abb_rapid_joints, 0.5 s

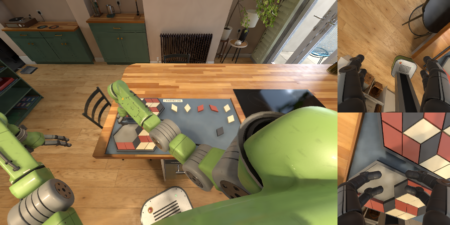R joints -21 24 47 32 134 129 -119, 590 5 69, 0 1 -100, 7 -100 -1, 46, tips 18 -31 131, 18 31 130, -18 31 131, -18 -31 131. L joints 23 0 81 35 68 -157 151, 507 382 153, 0 0 -100, 29 -96 0, 126, tips 18 74 147, 18 -74 147, -18 -74 147, -18 74 147. Torso joints 805. Base. Head -25 53. Camera 102 -29 714, 55 -25 -80, -42 -91 0
T_ROB_R: MoveAbsJ [-21.4,23.8,47.2,32.3,134.3,128.9,-118.6], vmax, fine, tool0;
T_ROB_R: g_MoveTo 46.1;
T_ROB_R: Set_thumb [18.2,-31.4,130.9];
T_ROB_R: Set_index [18.4,30.7,130.4];
T_ROB_R: Set_middle [-18.4,31.1,131.2];
T_ROB_R: Set_ring [-18.4,-31.0,130.8];
T_ROB_L: MoveAbsJ [23.4,0.3,81.3,34.6,67.7,-156.8,151.3], vmax, fine, tool0;
T_ROB_L: g_MoveTo 126.1;
T_ROB_L: Set_thumb [18.4,74.0,146.6];
T_ROB_L: Set_index [18.4,-74.1,146.5];
T_ROB_L: Set_middle [-18.4,-74.1,146.5];
T_ROB_L: Set_ring [-18.4,74.1,146.5];
Set_torso [805.0];
Set_base [0.0,0.0,0.0];
Set_head [-24.7,52.6];

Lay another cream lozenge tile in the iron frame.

T_ROB_R: MoveAbsJ [-17.7,21.2,47.6,36.2,131.9,132.5,-103.0], vmax, fine, tool0;
T_ROB_R: Set_thumb [18.2,-31.7,131.7];
T_ROB_R: Set_index [18.4,30.8,131.2];
T_ROB_R: Set_middle [-18.4,31.2,131.1];
T_ROB_R: Set_ring [-18.4,-31.1,130.7];
Set_base [0.1,0.0,0.0];
